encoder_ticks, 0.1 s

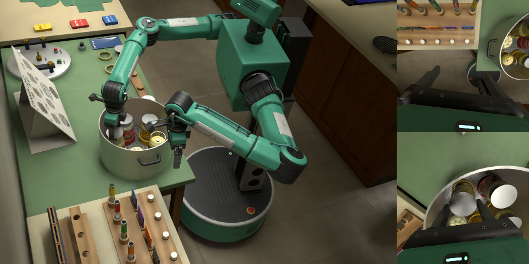R joints 95 -8 -100 60 -81 83 -91, 631 157 167, 0 0 -100, -38 -92 0, 66. L joints 143 76 -123 113 107 -103 35, 455 445 344, 0 0 -100, -1 -100 0, 110. Torso joints 587. Base. Camera 698 1337 1392, -24 -66 -71, -97 22 12
3128,1958,911,2728,1132,2994,1014,66,3670,2917,651,3338,3271,882,2445,110,587,0,0,2048

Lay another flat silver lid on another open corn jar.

3129,1963,911,2734,1131,2993,1016,63,3670,2917,651,3338,3270,882,2445,110,587,0,0,2048
